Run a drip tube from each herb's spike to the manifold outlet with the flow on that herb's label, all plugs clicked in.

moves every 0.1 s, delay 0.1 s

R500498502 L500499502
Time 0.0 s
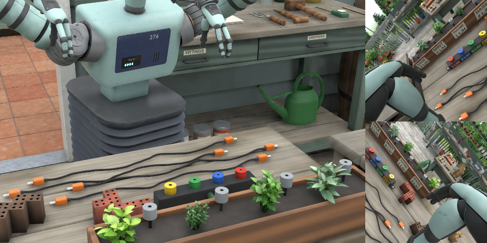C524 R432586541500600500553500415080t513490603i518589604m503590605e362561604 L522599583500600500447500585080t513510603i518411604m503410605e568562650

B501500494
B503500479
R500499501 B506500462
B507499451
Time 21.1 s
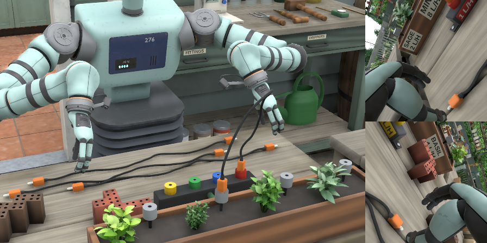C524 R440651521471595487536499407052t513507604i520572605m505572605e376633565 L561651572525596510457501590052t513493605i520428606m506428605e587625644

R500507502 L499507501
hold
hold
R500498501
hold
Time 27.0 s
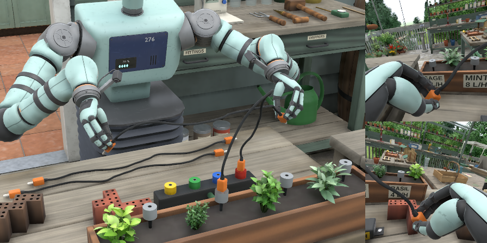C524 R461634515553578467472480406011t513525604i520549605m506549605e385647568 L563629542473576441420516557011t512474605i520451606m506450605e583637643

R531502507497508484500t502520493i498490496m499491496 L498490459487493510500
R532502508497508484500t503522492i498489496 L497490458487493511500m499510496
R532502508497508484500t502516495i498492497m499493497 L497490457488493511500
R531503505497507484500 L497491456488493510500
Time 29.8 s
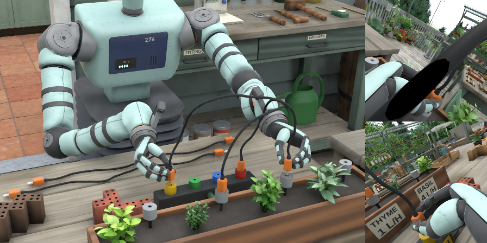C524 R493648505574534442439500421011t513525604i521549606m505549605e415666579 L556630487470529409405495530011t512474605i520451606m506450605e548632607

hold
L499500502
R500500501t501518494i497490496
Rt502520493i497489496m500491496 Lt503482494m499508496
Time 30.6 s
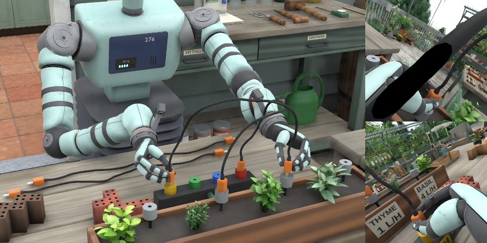C524 R493649506574534442439500421009t514527604i520549606m506549605e415667580 L556631487470528409405495530009t513472604i519451606m505450605e547633607

R503508501t506542473i495475486 L498508500t507458472i495526486
R503509501m497477486 L498508500
R503510501e503504504 L498510499
R504512500e505505506 L498513498
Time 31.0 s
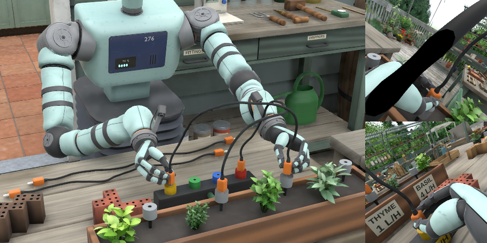C524 R493650506574533442438499421009t514528604i521549606m506550606e415667581 L556632488470528409405496530009t514472604i521450606m505449605e547633607

R505514500e505506507 L498515498i494525487m498522487
R505515499e504505506 L498516497
R505516499 L498515497
R505512499
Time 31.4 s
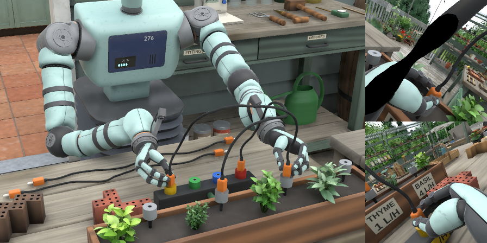C524 R493652506574533441438499421009t517529603i522551606m507551606e417668583 L556634487470528409405496530009t516471604i522449606m507448605e546633606

hold
hold
hold
R504510499t501534480i494478490m497479488 L499512497502500501500t502465480i494522490m497519490
R504509499t500514495i498491498m498491497 L500511498t500486495i498509497m498508497
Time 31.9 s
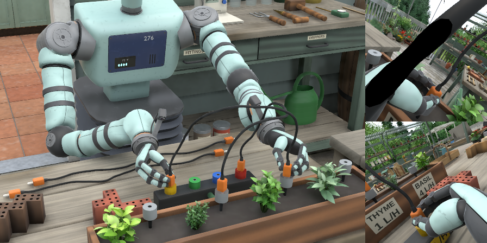C524 R493652506574533441438499421009t517530603i522551606m507551606e417669583 L555634487470528409405496530009t517470604i522449606m507448605e545633606

R503507499501500500500t500499500i500501500m501500500 L500509498t500501500i500499500m501500500
R501505500m501501500 L500507499501500501500i499499500m501499500
R499501501t499498500i499501499m500501500 L502503502t500502500i499499500m500499500
R495495504500500500500t499498500i499501500m499501500 L503497507501500500500t499502499i499499499m499498500
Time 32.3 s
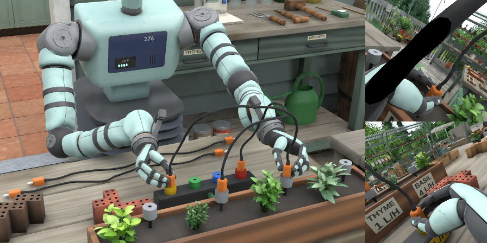C524 R493653506574532441438499421013t518528604i523554607m509554606e417669583 L555635488470527409405496530013t517472604i523446607m509446605e546634607

R490490510500499501500t499495500i499504499m498504499 L506492515501500499500t499505500i499495499m499496500e515507511
R486485517500499503500t497489500i499508499m498509499 L508487523502501498500t497510500i499491499m499490499
R484481525500497506500t496485500i499512499m498512499e488502504 L509482531504503496500t497514501i499488500m497484500
R482482528501495509500t497484501i499514500m499514500e486502503 L509482535506504493500t497516501i499486500m498484500
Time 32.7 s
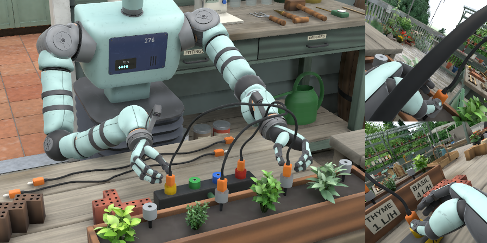C524 R489650510574534442439498421023t517522604i521558606m507558606e414671585 L558632492470530409405497531023t516477604i521442606m508442605e552638611

R480484524502494512500t498489501i499510500e486500500 L506486535509506491500t498511500m498491500
R477486519502492515500e485497496 L502491534512508489500m499497500
R474487511502491516500t499498500e482493491 L498497532513508488500i500499500
R471488504502491517500e480490488 L494501530513508487500m500501500
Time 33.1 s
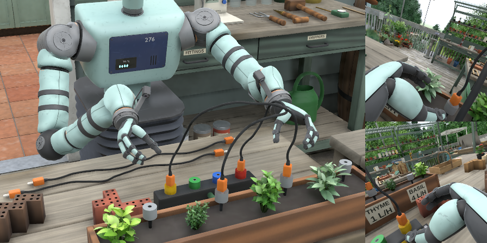C524 R480643520572548450448489415052t513507605i520571606m506571606e408671586 L560627508468545417408505538051t513492604i520428606m506428605e563640620

R470489500503491517500e479487487 L491503528513508487500
R469489498503492516500e478485487 L490503527513508488500
R469489498502492516500e477483487 L490504527513508488500
R469490498502491517500 L490505527513508488500
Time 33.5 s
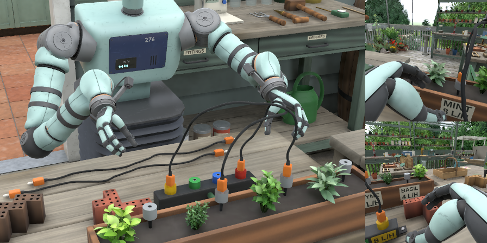C524 R467639521563567461464481409052t513507605i520572606m506572606e398666580 L557629520470566431415514550052t513493604i520428606m505428605e570639626

R469490497503491517500 L490505527513508487500
R469490497503492517500 L489504527514508487500
R469492498502492517500 L488504527514508488500
R469494498502491516500 L487505526513508488500
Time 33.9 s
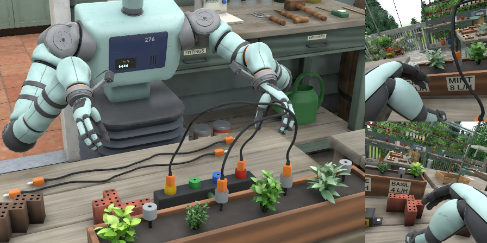C524 R453635520548583471482477404052t513507605i520572606m506572606e388658575 L553632532477583448424518563052t513493604i520428606m505428605e574636629

R469498497503491516500 L484506524513508488500e504490498
R468501496503492516500 L481506522513508488500
R467505495502492517500 L480506521513507487500
R466507496502491517500 L478507521513507487500
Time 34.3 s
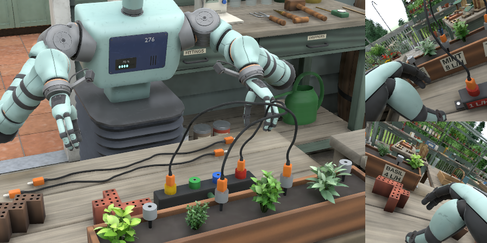C524 R438635518530593479501478402052t513507605i520572606m506572606e377651574 L546635543488594467436518575052t513493604i520428606m506428605e576633629

R466507496502491516500 L477507521513508488500
R466507496502492516500 L477507521513508488500
R466508496502492517500 L477508521513507488500
R467509496502491517500e489496507 L477508521513507488500
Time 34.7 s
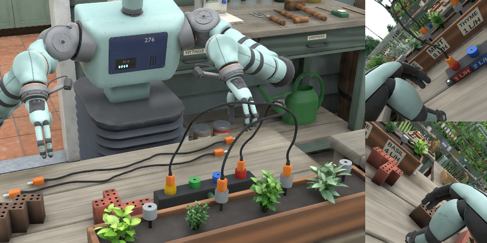C524 R423639516508598485519483403052t513507605i520572606m506572606e367646578 L537639553505599486448514584052t513493604i520428606m506428605e574629624

R470512496502492516500e493500507 L478511519513508488500e494477487
R474515497502492516500e495502507 L481516517513507489500e495472488
R480519498502493514500 L486519514511506491500e494479490
R487521499501495511500 L491520510509505493500
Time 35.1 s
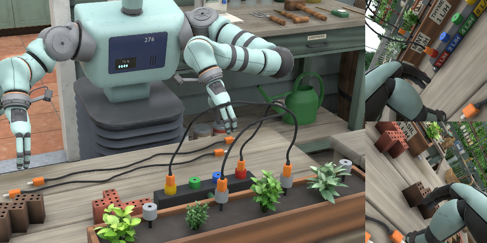C524 R408645514485598487535493406052t513507605i520572606m506572606e362645582 L528645561523597504460506591052t513493604i520428606m506428605e572618619

R495518500501496508500 L495518505506503495500
R499513501501497505500 L498514502503502497500
R500506501500499503500 L500507502502501499500
R501501502 L500502502
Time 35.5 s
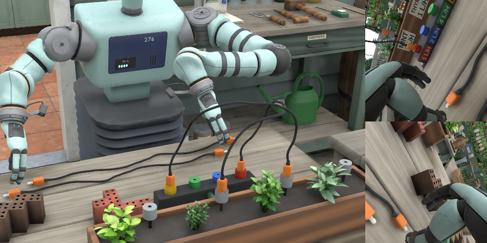C524 R404653513474596488541500409052t513507605i520572606m506572606e362648585 L525653564532594511465500594052t513493604i520428606m506428605e569618616

R501498502
hold
hold
hold
R500503501t500505500i500496500m499495500 L501502501499501500500t500494500i500503499m500505500
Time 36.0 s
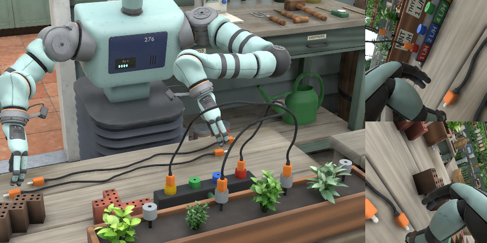C524 R404654513473595488541500409052t513507605i520572606m506572606e362648585 L525654564532594512465499594052t513493604i520428606m506428605e569618616

R500508501500501500500 L501507502499502500500
R501513502500502499500i500496500m500495500 L500513502500502500500i500504500m500505500
R501516502t500504500i500495500m500495500 L500517502500502500500t500496500i500505500m500505500
R501516501500501500500t500504500i500495500m500494500 L500517501t500496500i500505500m500505500
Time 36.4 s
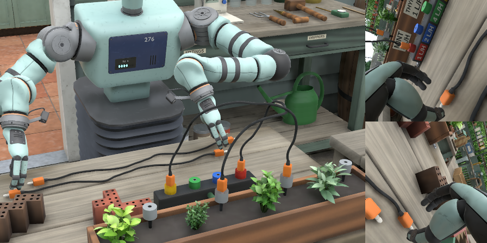C524 R404658513474596488540500408044t513511605i520568606m505567606e362651586 L525657564532594511467500594043t513488604i520432605m505433605e569622617

R501514501t500504500i500495500m500494500 L500514501t500496500i500505500m500505500
R501509502t500504500i500494500m500494500 L500509502t500496500i500505500m500505500
R501505502t500504500i500494500m500494500e504506501 L500505502t500496500i500505500m500505500
Rt500504500i500494500m500494500e504505500 Li500505500m500505500
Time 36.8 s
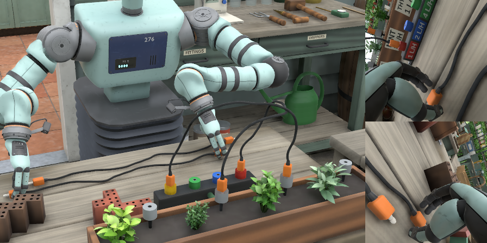C524 R404664513474596489539500408033t513515605i520562606m505560606e362654589 L525664564532594511468500595032t513483604i520438605m505439605e569627619

R500499501t500505500i500494500m500494500 Lt500496500i500505500m500505500
Rt499505500i500494500m500494500 Lt500496500i500505500m500505500
Rt499505500i500494500m500494500 Lt500496500i500505500m500505500
Rt500505500i500493500m500494500 Lt500496500i500505500m500505500
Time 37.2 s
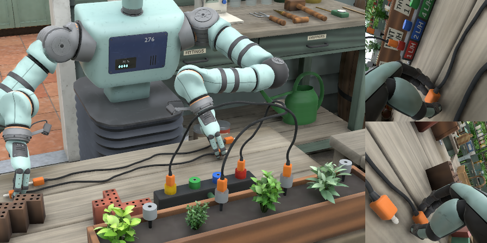C524 R404665513474596488539500408021t513521605i520555606m505553606e363655589 L525665564532594511468500595022t513479604i520444605m505446605e569628619

Rt500505500i500493500m500494500 Lt500496500i500505500m500505500
Rt500501499i500492499m500499499 Lt500496500i500505500m500505500
Rt500503499i500494499m500497498 Lt499500500i500505500m500501500
Rt501512497i499495498m500494497 Lt500496499i499502499m500503499
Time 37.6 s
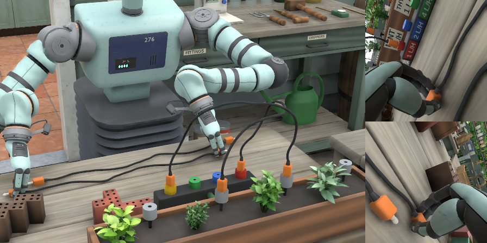C524 R404665513474596488539499408013t513523605i521549606m505548606e363655589 L525665564532594511468500595014t513476605i520449606m506450606e569628619

Rt502521494i498493497m499491496 Lt501487496i498505498m499506497
Rt503526491i497490496m499489495 Lt502479493i498508497m499509495
Ri497489495m499488494 Lt502478492i498509497m499510495
R500498500 L501498501t501482494i499508497m500509496
